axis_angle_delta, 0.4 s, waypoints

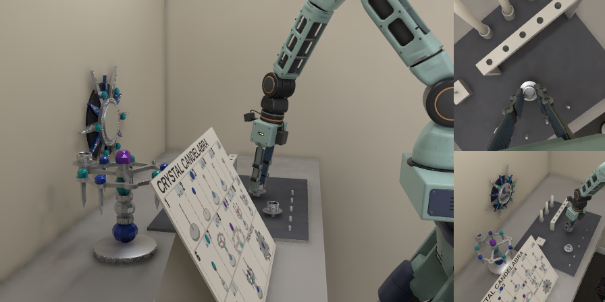R 463 -184 855, 16 -7 -98, -38 -93 0, 28. Base. Camera 338 1184 1268, 15 -96 -23, -99 -16 2

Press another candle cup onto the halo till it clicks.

position: 0.0 0.0 3.6; gripper: 2.0
base: 0.0 0.0 0.0
